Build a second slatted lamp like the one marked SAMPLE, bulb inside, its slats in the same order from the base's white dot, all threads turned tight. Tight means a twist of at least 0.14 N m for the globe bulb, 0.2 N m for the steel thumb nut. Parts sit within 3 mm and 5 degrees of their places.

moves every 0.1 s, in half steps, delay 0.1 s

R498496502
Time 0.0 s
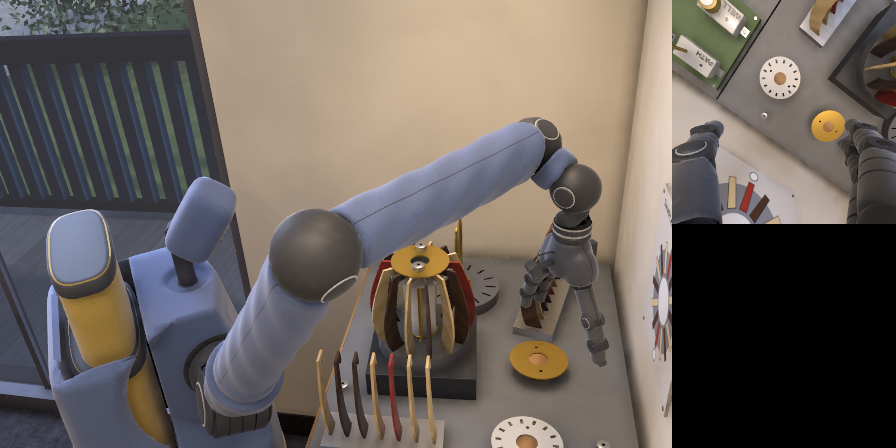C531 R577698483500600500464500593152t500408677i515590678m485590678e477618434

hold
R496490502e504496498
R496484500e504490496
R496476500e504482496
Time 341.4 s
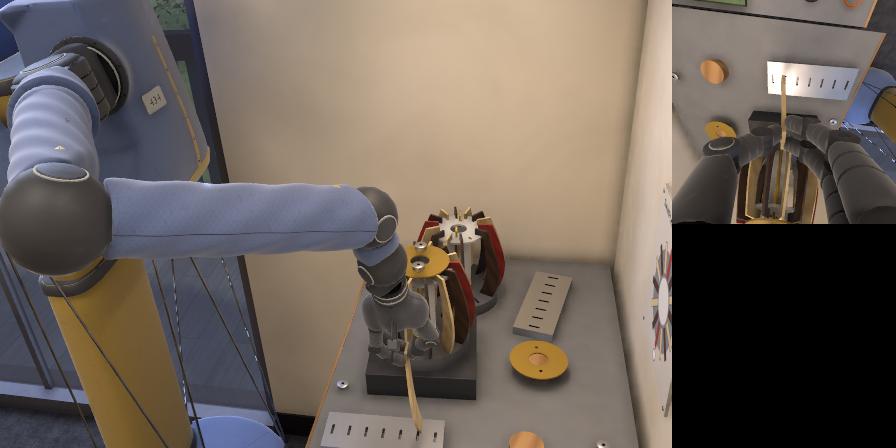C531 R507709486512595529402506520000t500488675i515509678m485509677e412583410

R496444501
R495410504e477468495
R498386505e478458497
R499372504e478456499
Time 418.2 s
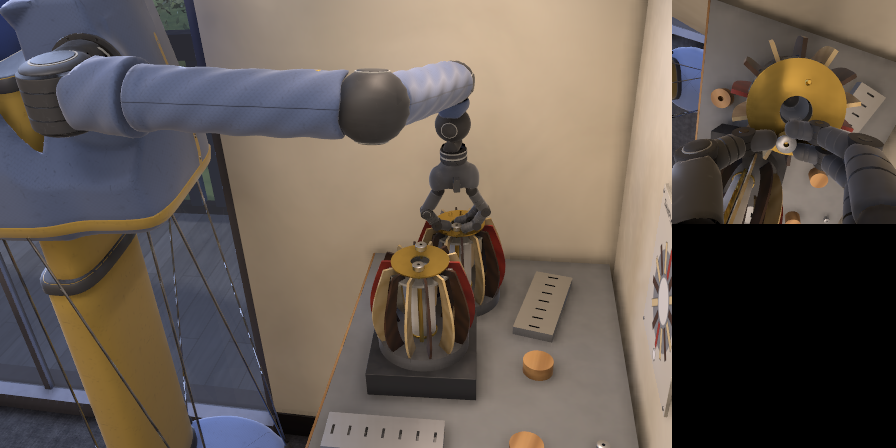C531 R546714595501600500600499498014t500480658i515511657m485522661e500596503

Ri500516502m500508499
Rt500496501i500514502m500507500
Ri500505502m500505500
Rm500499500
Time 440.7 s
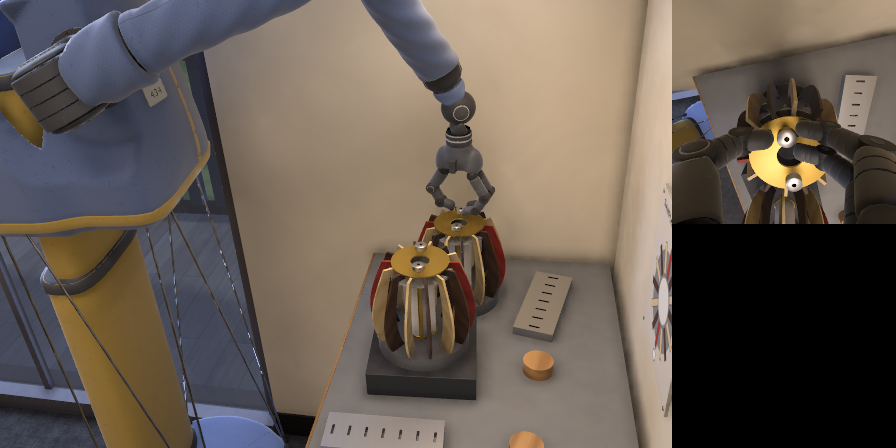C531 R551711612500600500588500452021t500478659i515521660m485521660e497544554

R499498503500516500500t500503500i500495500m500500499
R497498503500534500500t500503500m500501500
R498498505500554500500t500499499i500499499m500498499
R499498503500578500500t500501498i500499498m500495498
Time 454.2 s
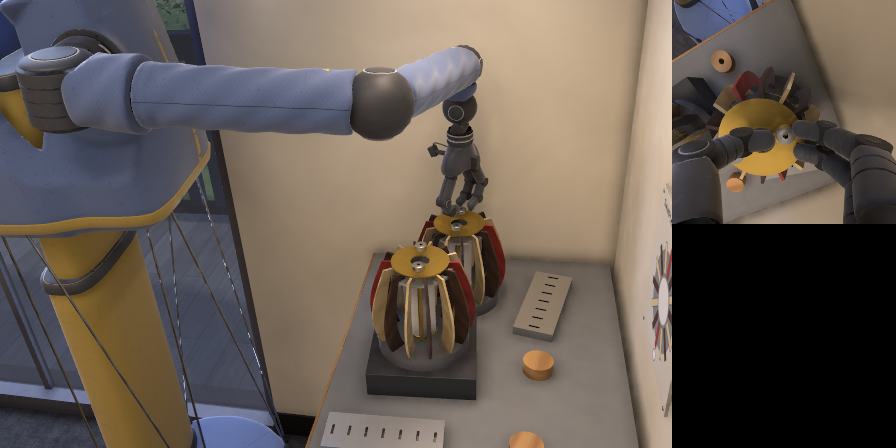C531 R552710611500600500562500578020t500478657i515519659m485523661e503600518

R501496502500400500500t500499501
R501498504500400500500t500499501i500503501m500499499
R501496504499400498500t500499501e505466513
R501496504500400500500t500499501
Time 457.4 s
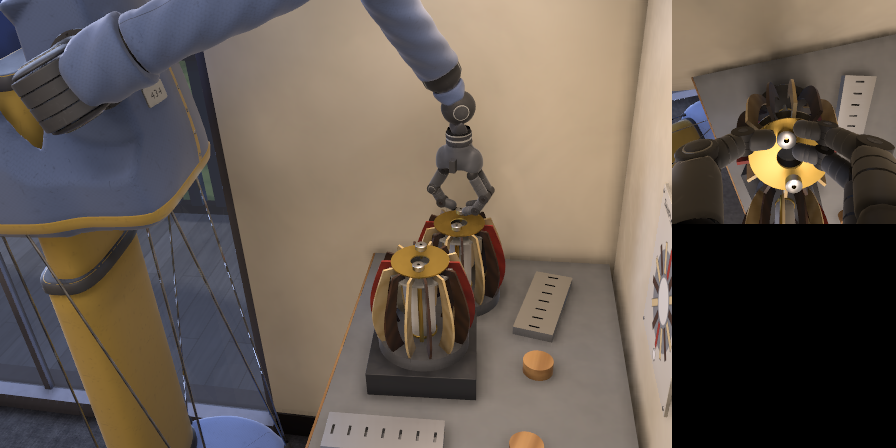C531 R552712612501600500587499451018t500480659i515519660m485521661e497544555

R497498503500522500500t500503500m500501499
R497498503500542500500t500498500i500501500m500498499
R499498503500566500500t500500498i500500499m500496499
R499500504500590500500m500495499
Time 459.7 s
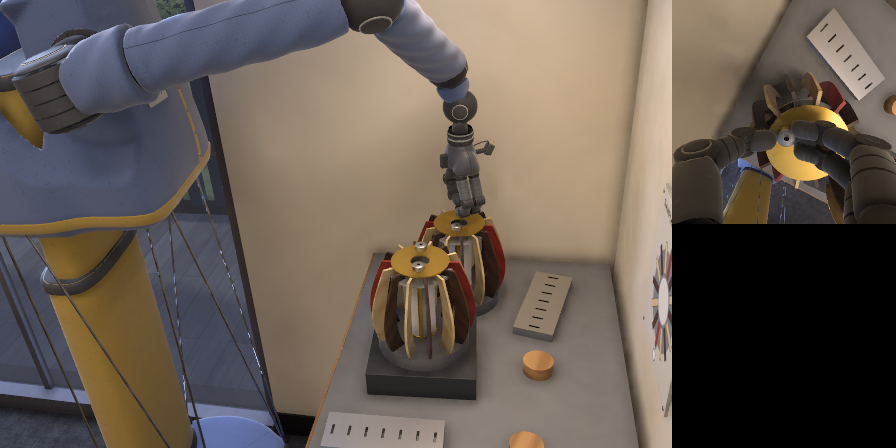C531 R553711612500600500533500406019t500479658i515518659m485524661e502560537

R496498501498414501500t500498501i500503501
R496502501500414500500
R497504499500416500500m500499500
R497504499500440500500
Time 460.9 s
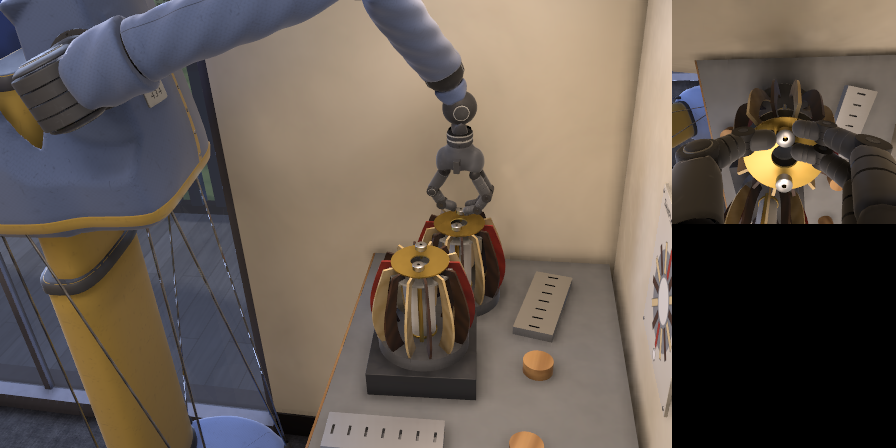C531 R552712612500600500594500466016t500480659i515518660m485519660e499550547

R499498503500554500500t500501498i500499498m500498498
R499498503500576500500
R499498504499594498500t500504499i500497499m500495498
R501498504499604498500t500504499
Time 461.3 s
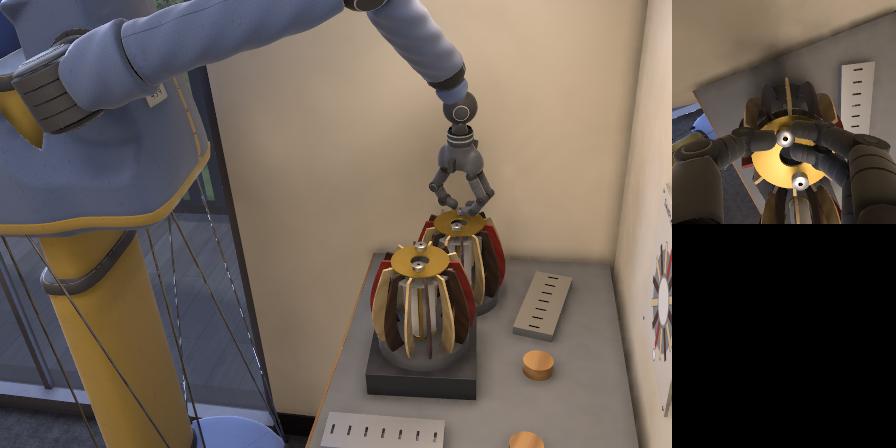C531 R552711612499600500574501433014t500480657i515516659m485518660e501555542

R501498504500606500500i500497500
R501500504500604500500t500504498i500497499m500493497
R501500504500602500500t500505498
R501500504500604500500
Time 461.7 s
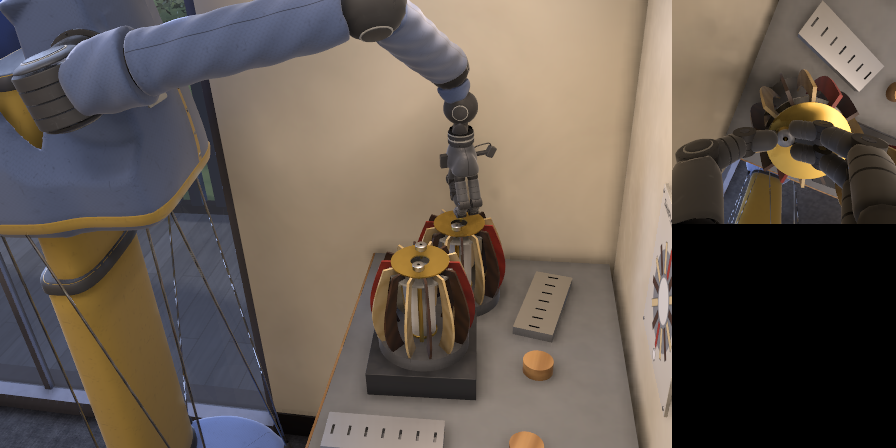C531 R553711612500600500506500400013t500482657i515515659m485519660e503565533

R501500504500606500500i500497499
R501500504500606500500i500496499m500492497
R501500504500604500500e503548484
R501500504500604500500
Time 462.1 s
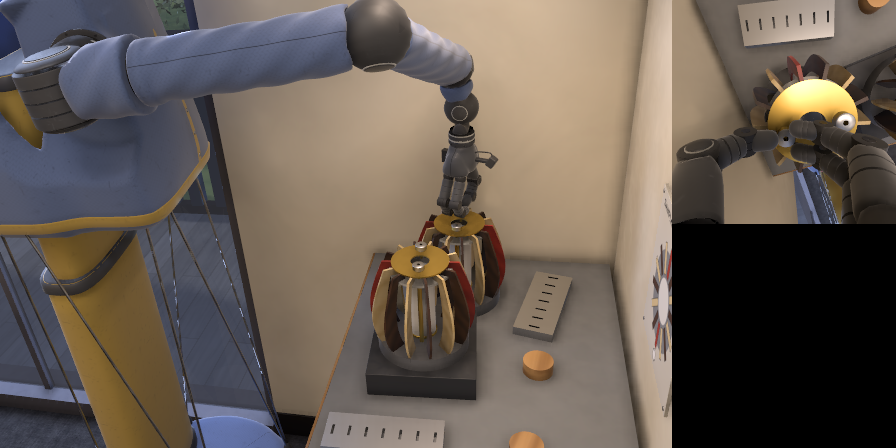C531 R553711612500600500434500425012t500482658i515515659m485519661e504576527

R501502504500604500500i500496498
R501502504500602500500
R501502504500600500500m500491496
R501502504500598500500
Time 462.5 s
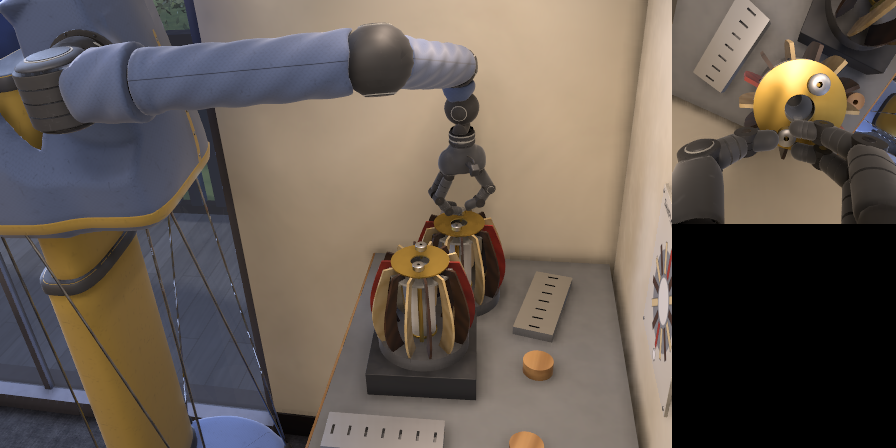C531 R553711611500600500400500493012t500482658i515515659m485519661e504586523

R501502502500600500500e500536494
R503502501500600500500
R503502503498598501500
R503500501498600501500
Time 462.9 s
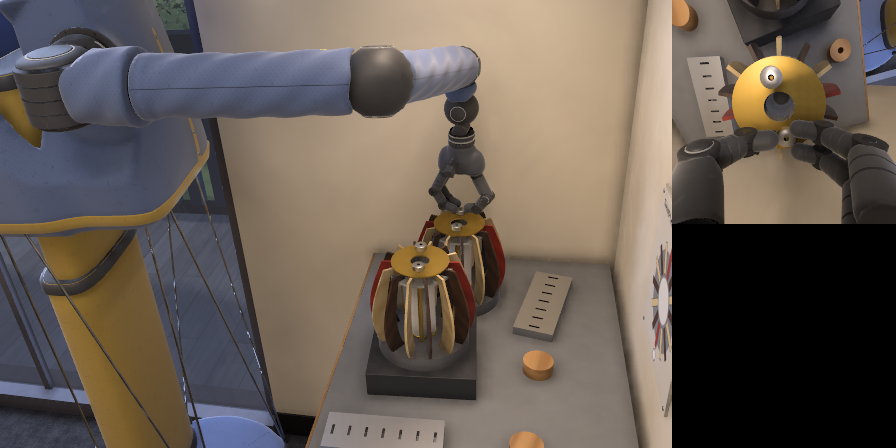C531 R553711611500600501422499562012t500483657i515515659m485520661e503593520

R503502503499600498500
R503502501499600498500e499532498
R503502501500600500500
R503502501500600500500
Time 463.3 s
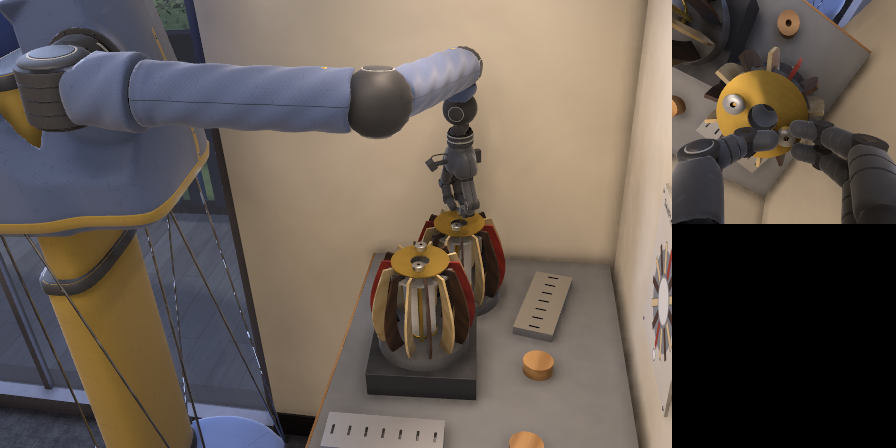C531 R552711611500600500484500599012t500482657i515515659m485519661e503601518

R502500499498600501500
R502502499498600501500
R502502499500598500500e496524501
R502500499500596500500e498508501
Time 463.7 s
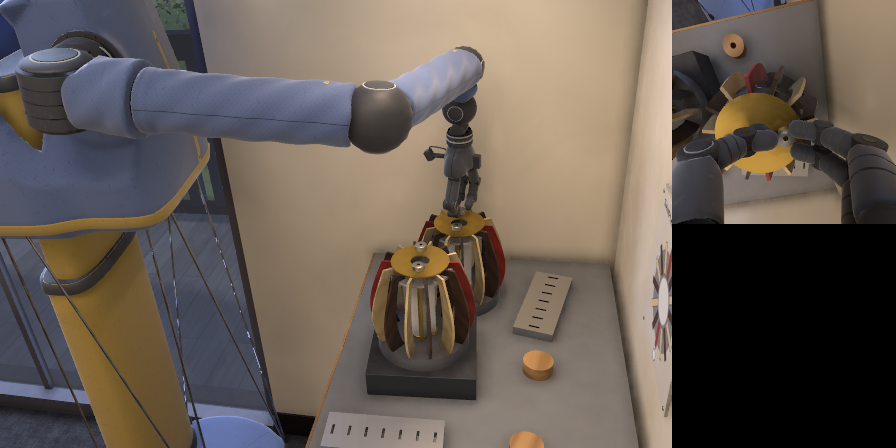C531 R552711611500600500556500583013t500482657i515515659m485519661e502608518

R502502499500596500500e501500504
R499502498500588500500
R499500498498556501500e499504503
hold
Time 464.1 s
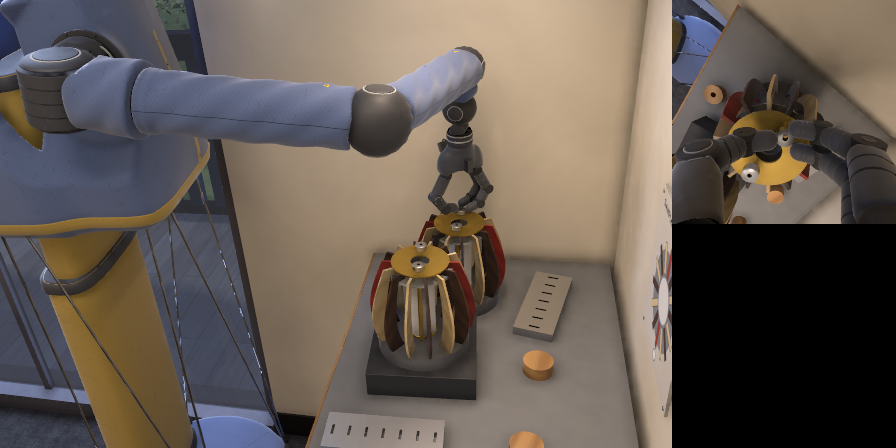C531 R552711612500600501596500528013t500481657i515514659m485518661e502609518

hold
hold
R498498501500500500500
hold
hold
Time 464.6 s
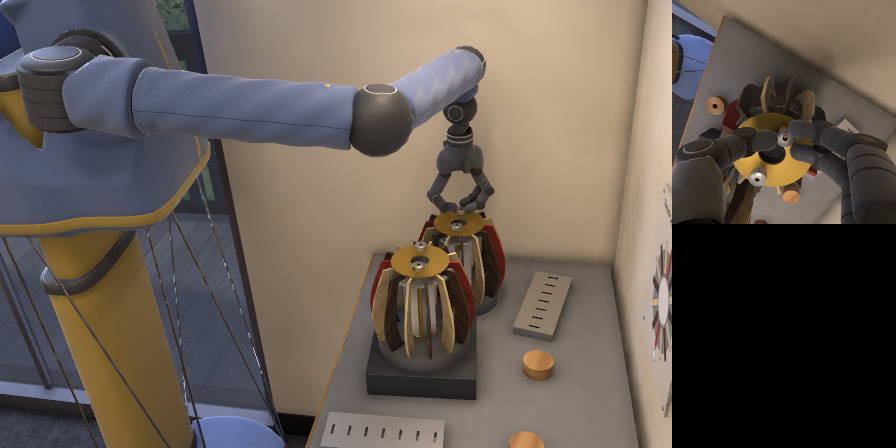C531 R552711612499600500598501519012t500481658i515514659m485518661e502609519

hold
R497498503500500500500
hold
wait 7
R498500501499492498500t500503499i500498499m500496498e500494500
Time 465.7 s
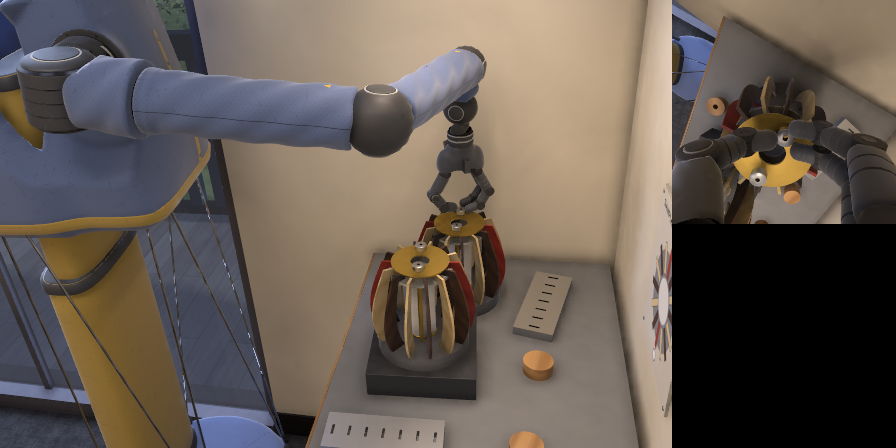C531 R552711612499600500598501518012t500481658i515514659m485518661e502609519

R499500496499480498500t500501500i500499500m500499500e504474501
R499498496499460498500t500499500i500502500m500501500
R501496496500440500500t500497500i500503500m500503500
R501494496500422500500t500495500i500504500m500505500
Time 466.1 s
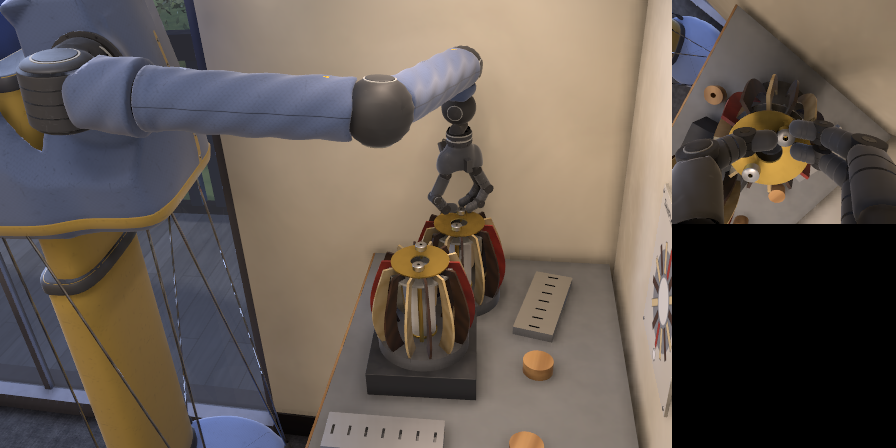C531 R552711612500600500592500539014t500481658i515516660m485519661e503605518

R501492497500408500500i500506500
R502490499500404500500i500506500
R501494502500402500500t500498501m500501499e503470509
R499496503500402500500t500499501i500502500
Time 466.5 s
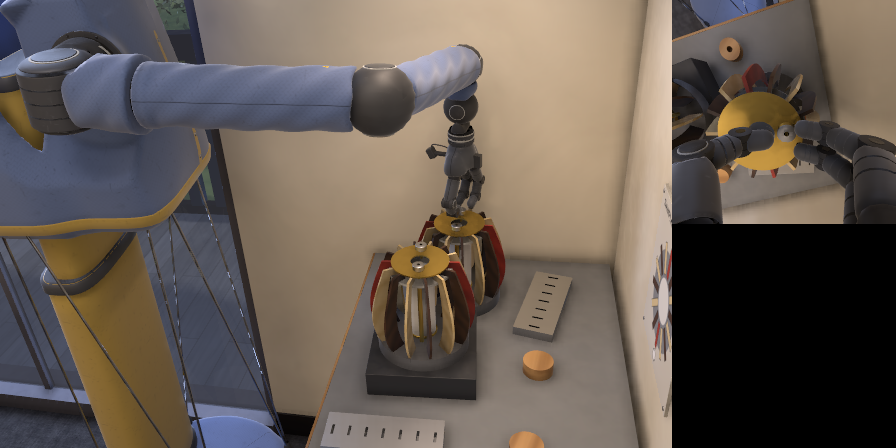C531 R552710610500600500547500588024t500477658i515522660m485523661e503599518

R501496502500402500500
R501498504500402500500e503464516
R501498504500402500500
R499496504499400498500
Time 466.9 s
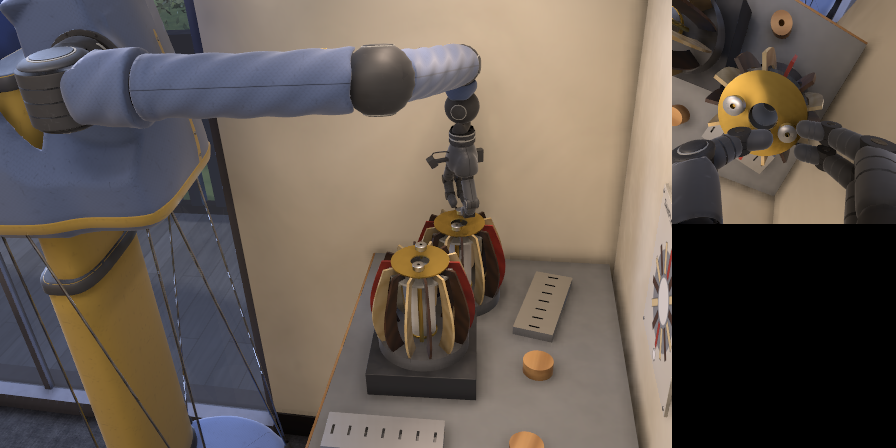C531 R553710611500600500475500597025t500476659i515523660m485523660e503592520

R499498503500398500500
R501496504500398500500e502466516
R501496504500398500500
R498496507500398500500e500460525
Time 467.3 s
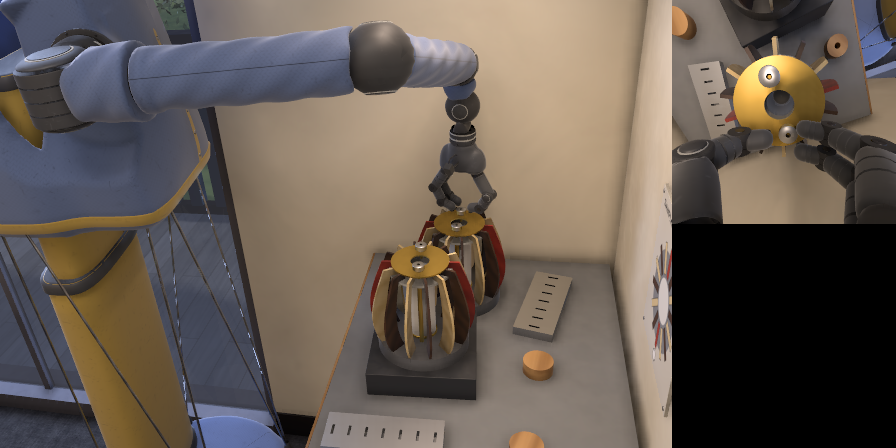C531 R554710611500600500415500553025t500476659i515523660m485523660e504584523

R498498507500398500500
R498496505500398500500
R498496505502396499500e498460524
R498498505502394499500
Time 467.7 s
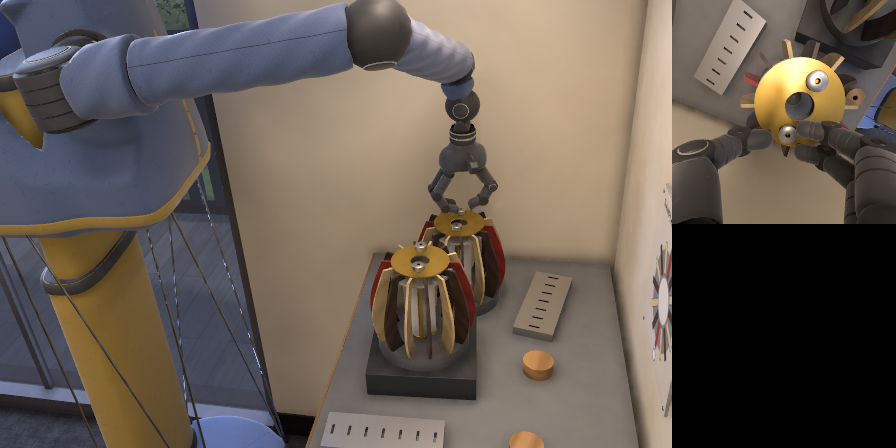C531 R553710612500600500402500479025t500476659i515523660m485523660e504574528

R497498503500392500500
R497496503500392500500e494452536
R496496506500394500500
R495496504499392498500
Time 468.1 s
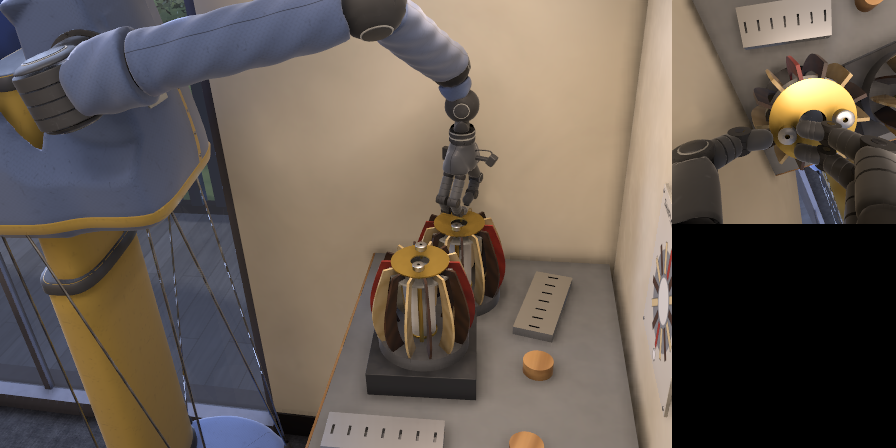C531 R553710612500600500447500415025t500476659i515523660m485523660e502564535

R495498504500392500500
R496498501500390500500
R494500502500388500500
R496500499502388499500e488462549
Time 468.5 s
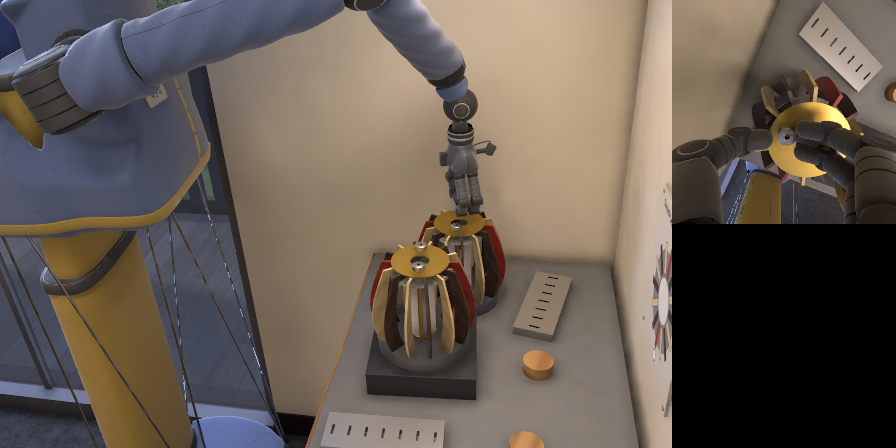C531 R553710612500600500526500403025t500476659i515523660m485523660e500554543

R496504501500388500500
R496504499500396500500
R496502501500436500500
R498498501500478500500
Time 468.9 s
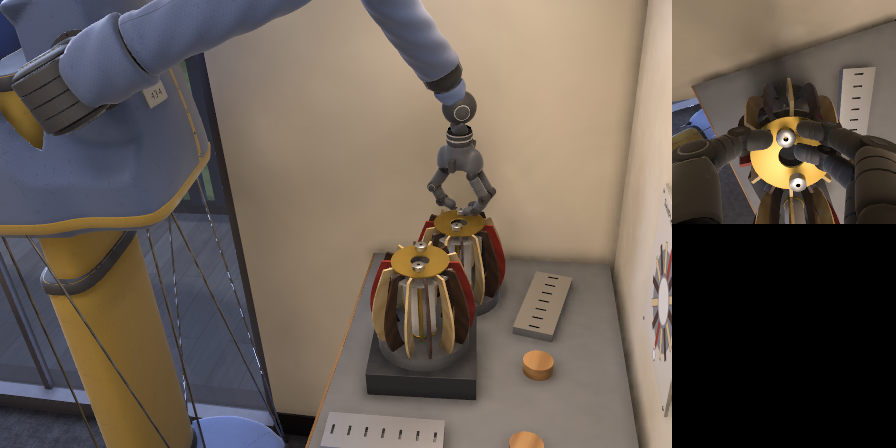C531 R552712612500600500586500450025t500476659i515523660m485523660e497545554

R499498498500498500500
hold
R498498501t500505500i500496500m500496500
R498498505500502500500i500495500m500495500e506514494
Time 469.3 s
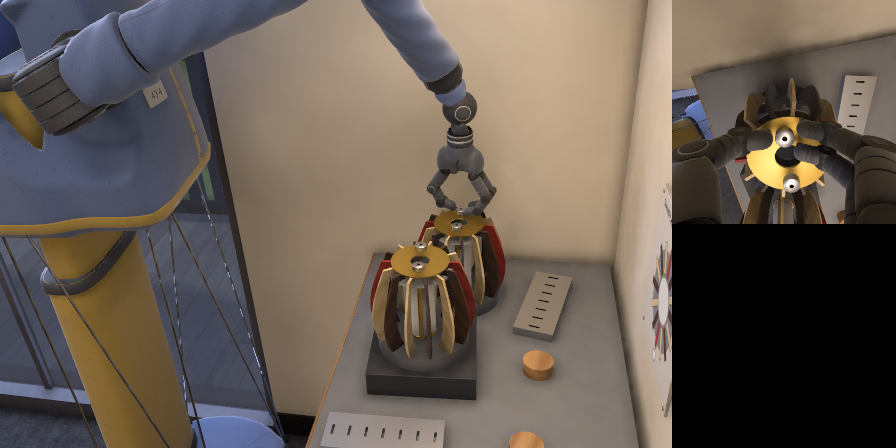C531 R552712612500600500588500453025t500476659i515523660m485523660e497544556

R498498505500504500500t500505500m500495500e508518487
R499498503500510500500t500503500i500495500m500495500e507518485
R499498503500516500500t500498500i500495500m500501500
R499498503500532500500m500500499
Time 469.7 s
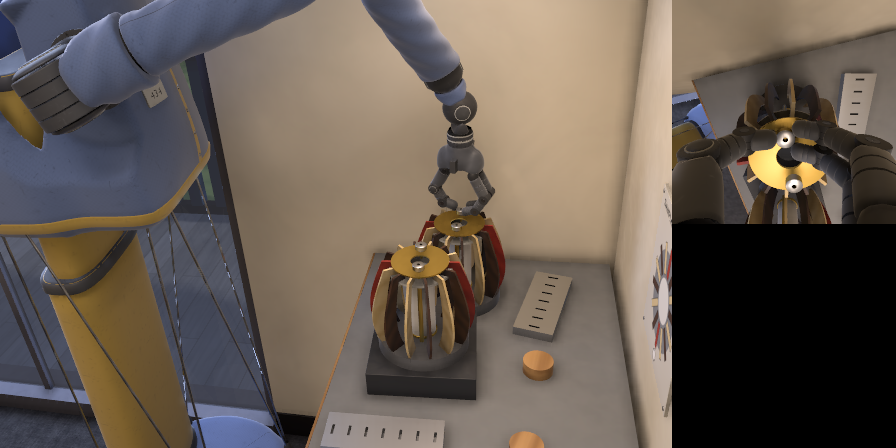C531 R552712612500600500586500448015t500480659i515518660m485519661e498546553

R499498504500554500500i500495500
R499498503500578500500i500495500
R499498503500596500500i500495500
R499500503500606500500i500495500m500499500
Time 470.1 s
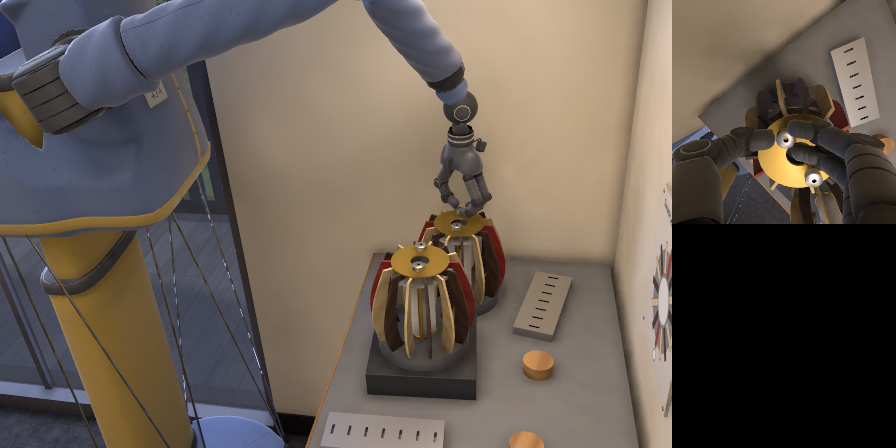C531 R553711612500600500553500415015t500478659i515512660m485521660e499550547

R497500503500606500500i500495500m500499500
R497500503500608500500t500506497i500498498m500495498e511552466
R495500504500608500500t500512494i500495496m500491495
R495500504498606501500t500515492i500493494m500487493
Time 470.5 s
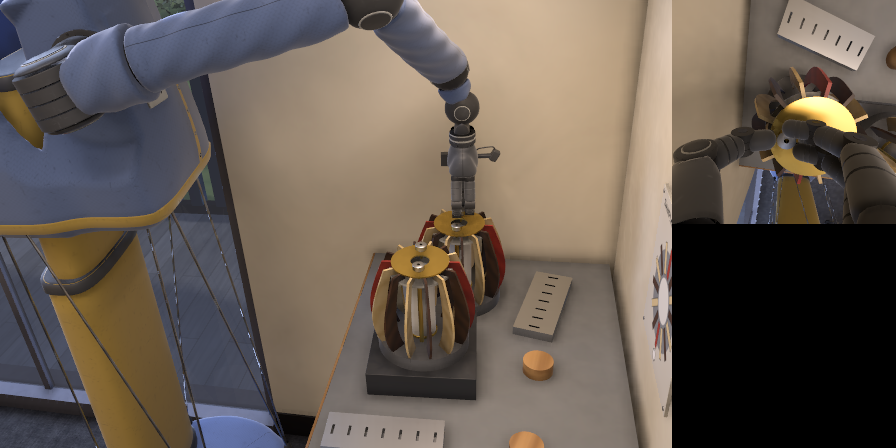C531 R553712612500600501476501403011t500481657i515507658m485521660e502560538

R498500505498606501500i500493496
R498500505500606500500t500513494i500492497m500485494
R496500506500606500500e505554473
R496500506500604500500i500491496m500484493
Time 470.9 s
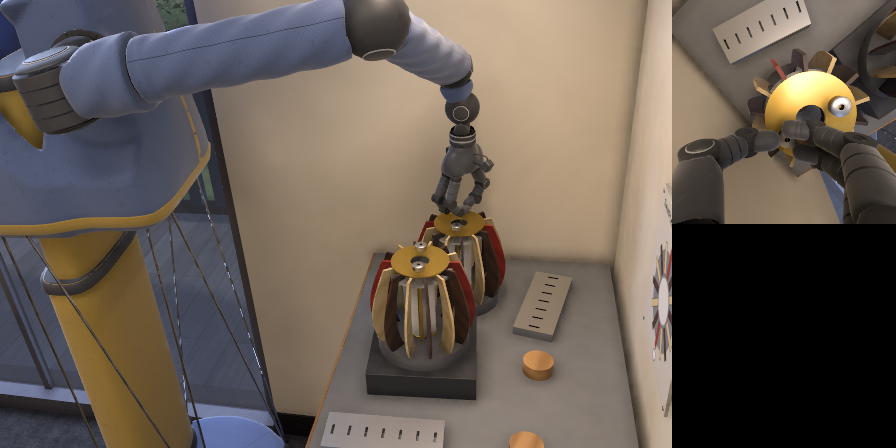C531 R554711611500600500414500449008t500484657i515506658m485522661e503571530

R496502506500604500500t500513492i500491495m500483492
R496502508500602500500e502546489
R498502507500602500500
R499502509500602500500
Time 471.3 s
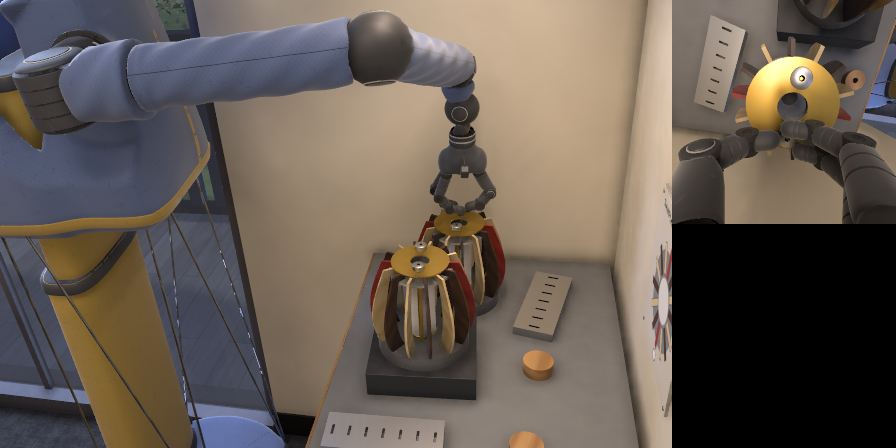C531 R553711610500600500403500524007t500484658i515505658m485521661e504580525

R499502509500602500500
R499502509500602500500
R501502508500602500500e501540497
R501502508500600500500
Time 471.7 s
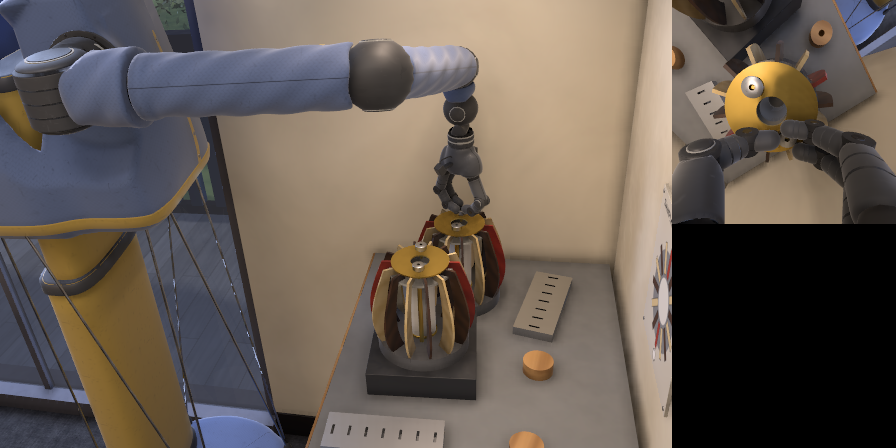C531 R552711610500600500446500584007t500484658i515505658m485521661e504590521

R503502509500598500500
R503502508500598500500
R505502507500598500500
R503502503498598501500e496532501
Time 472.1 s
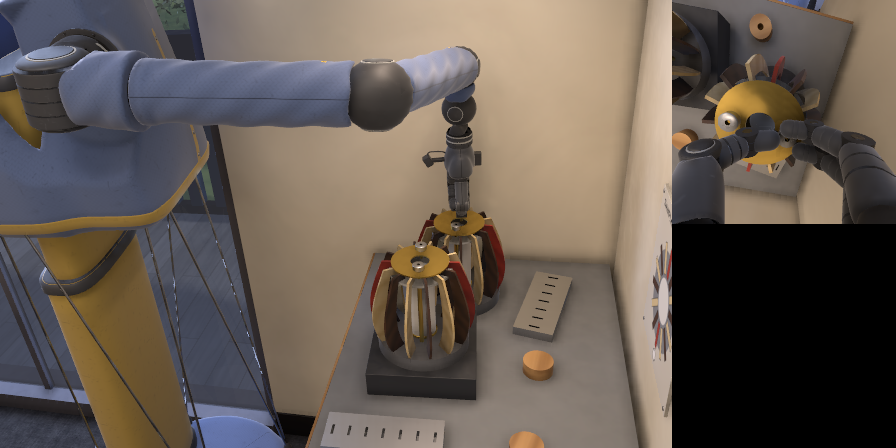C531 R552711611500600501518499598006t500484658i515505658m485521661e503598519

R503502501498596501500
R503502501500598500500
R502502499500598500500e498530501
R502502499500596500500
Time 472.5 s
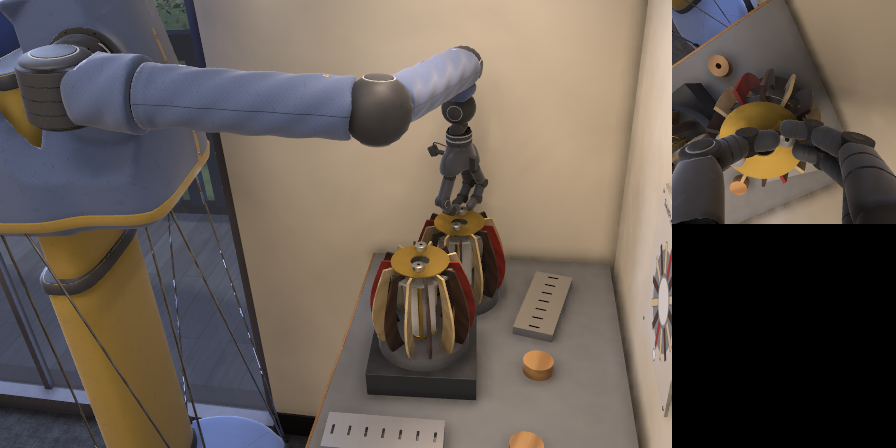C531 R552711612500600500578500562006t500484658i515504658m485521661e502604519

R501502497500566500500
R501502496500528500500
hold
hold
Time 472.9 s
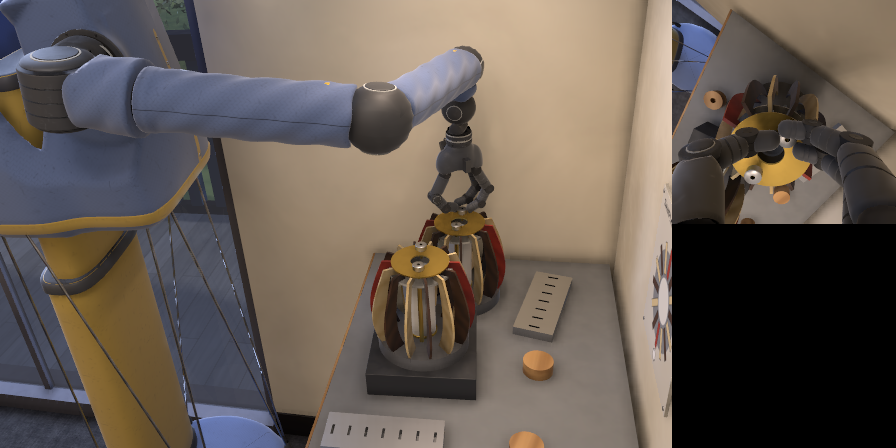C531 R552711613500600500596500528006t500484658i515503657m485522661e502608519

R498498501500500500500
hold
hold
hold
R496498501
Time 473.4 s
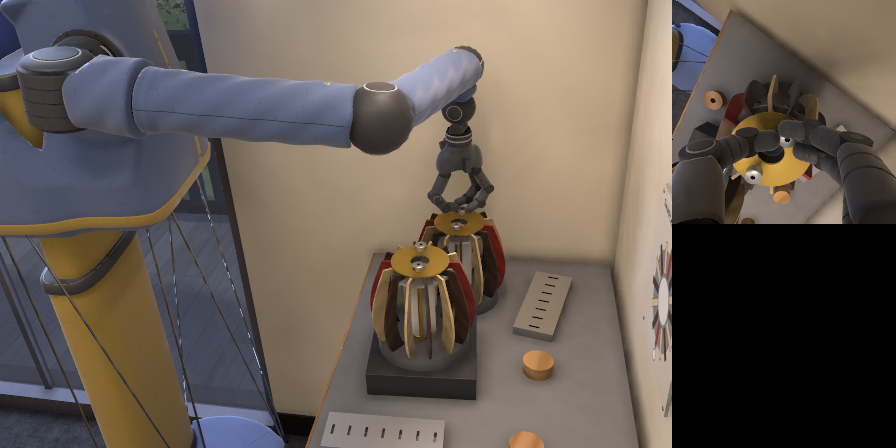C531 R552711613500600500596500528006t500484658i515503657m485522661e502608519

hold
Rt500514492i500495497
R499498503t500514492i500497499m500481491
hold
R499498503
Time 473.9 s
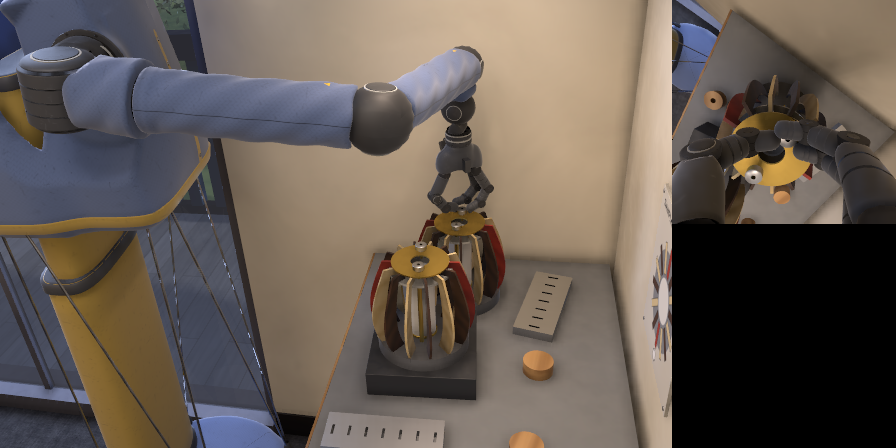C531 R552711613500600500596499528003t500485658i515498655m485522662e502608519

hold
hold
R499500498500494500500t500513492m500482492e500496500
R502502495500488500500t500506497i500499500m500492497e502482499
R502502495498484501500t500499500i500501500m500501500e504466505
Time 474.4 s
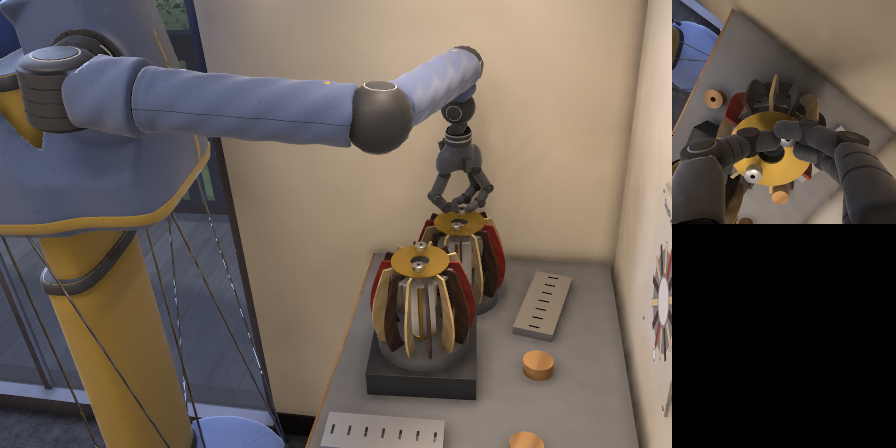C531 R552711613501600500595499531003t500485658i515498655m485522662e502607519

R503502497498478501500t500498500i500502500m500502500e506452511
R504498499500462500500t500496500i500503500m500504500e507432513
R502490499500444500500t500495500i500505500m500505500e504436511
R500486500500422500500t500490501i500519503m500508499e503452509
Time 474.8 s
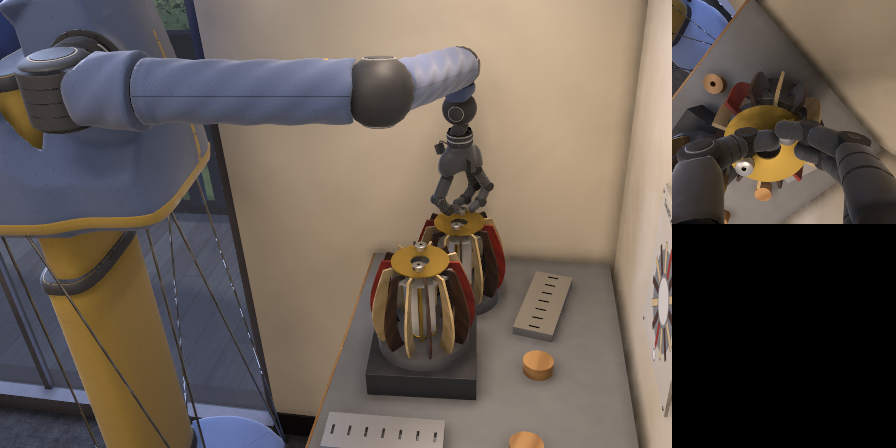C531 R552711611500600500585500552008t500482658i515500655m485524662e503597520

R497488503501406502500t500494501i500520504m500504499e502462512
R499492503500398500500i500517504m500499499e501460510
R501496502500398500500m500495499e502464516
R501498502500398500500m500494499
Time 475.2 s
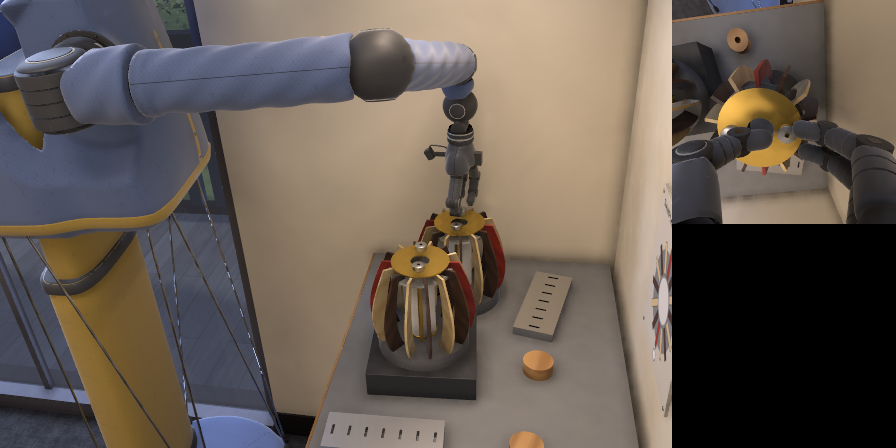C531 R552710611500600500532500595026t500475659i515520659m485528661e504586522

R501498502500398500500i500502501e500462519
R499504503500398500500
R501504504500404500500
R501508502500440500500
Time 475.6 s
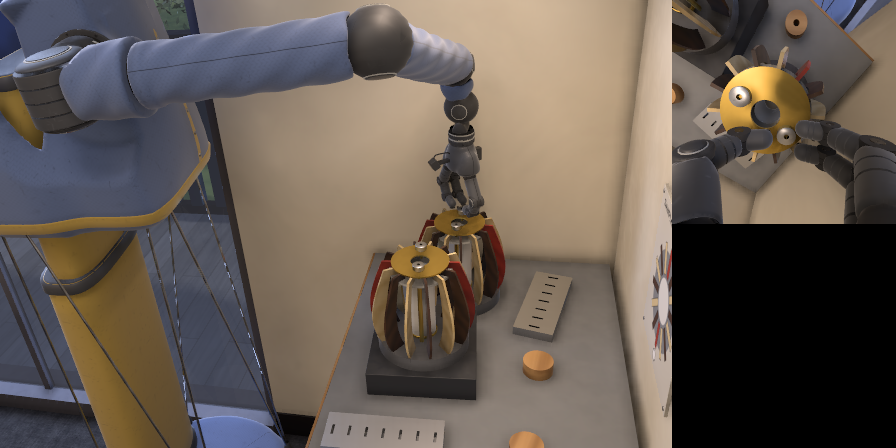C531 R553711611500600500457500590025t500475659i515522660m485523660e504578526

R499510503e501500508
R496508501500498500500
hold
hold
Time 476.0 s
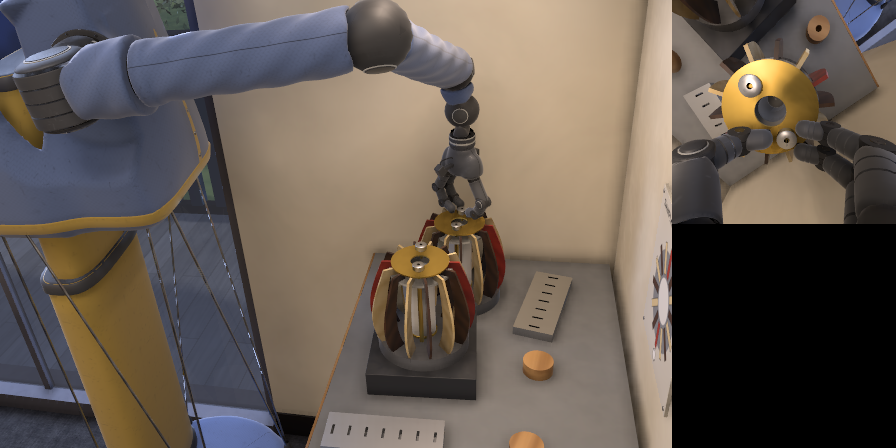C531 R553713611500600500442500582025t500475659i515522660m485523660e504576528

hold
Rt500505500i500495500m500495500
hold
Ri500495500m500495500
Rt500504500i500495500m500500499
R498498501500502500500i500495500
